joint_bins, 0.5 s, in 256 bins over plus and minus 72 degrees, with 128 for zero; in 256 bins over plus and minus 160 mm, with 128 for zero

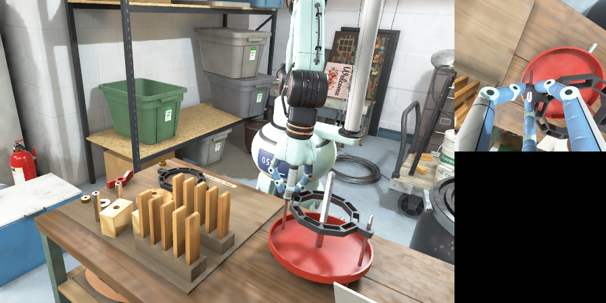R joints -28 33 94 -6 52 -56, 465 235 151, -2 -6 -100, 5 100 -6, 18, tips 0 -16 145, 16 7 145, -15 7 145. Torso joints 320. Base. Camera 1120 529 549, -74 -54 -39, -60 80 4

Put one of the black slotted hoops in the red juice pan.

129 128 131 131 122 125 26 128 128 128 128 128 128 128 128 128 128 128 128 128
